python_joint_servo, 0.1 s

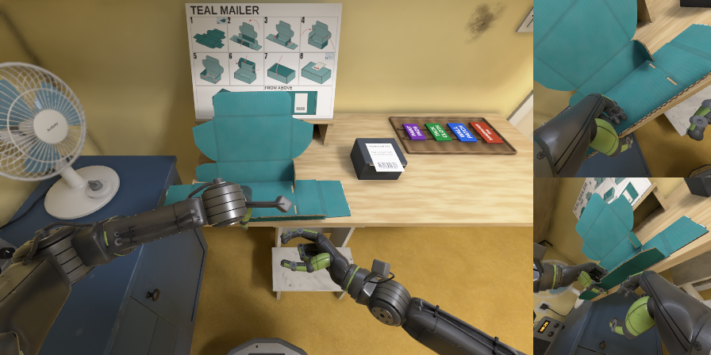R joints -4 49 -45 117 42 2 78, 338 -46 881, 4 99 -14, 99 -5 -9, 45, tips 15 17 124, 24 77 125, 7 77 125, -10 40 66, -21 39 59. L joints 49 28 -70 118 23 -96 75, 426 55 879, -4 -1 -100, -100 -1 4, 28, tips 15 -26 124, 21 -70 126, 4 -68 125, -13 -65 122, -27 -67 109. Torso joints 444. Base. Head 0 49. Camera 98 -1 1410, 66 0 -75, 0 -100 0
right.servo_j([-0.068, 0.849, -0.781, 2.050, 0.729, 0.042, 1.354])
right.gripper.move(0.045)
right.move_thumb(0.015, 0.017, 0.124)
right.move_index(0.024, 0.077, 0.125)
right.move_middle(0.007, 0.077, 0.125)
right.move_ring(-0.010, 0.040, 0.066)
right.move_little(-0.021, 0.039, 0.059)
left.servo_j([0.855, 0.484, -1.226, 2.061, 0.402, -1.674, 1.303])
left.gripper.move(0.028)
left.move_thumb(0.015, -0.026, 0.124)
left.move_index(0.021, -0.070, 0.126)
left.move_middle(0.004, -0.068, 0.125)
left.move_ring(-0.013, -0.065, 0.122)
left.move_little(-0.027, -0.067, 0.109)
torso.move(0.444)
base.move(0.000, 0.000, 0.000)
head.move(0.002, 0.850)

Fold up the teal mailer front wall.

right.servo_j([-0.068, 0.850, -0.781, 2.050, 0.730, 0.040, 1.355])
right.move_index(0.024, 0.076, 0.125)
right.move_ring(-0.010, 0.040, 0.065)
right.move_little(-0.022, 0.039, 0.060)
left.servo_j([0.886, 0.453, -1.178, 1.956, 0.586, -1.698, 1.240])
left.gripper.move(0.000)
left.move_thumb(0.018, -0.055, 0.114)
left.move_index(0.020, -0.051, 0.120)
left.move_middle(0.005, -0.065, 0.122)
left.move_ring(-0.013, -0.064, 0.122)
left.move_little(-0.027, -0.066, 0.109)
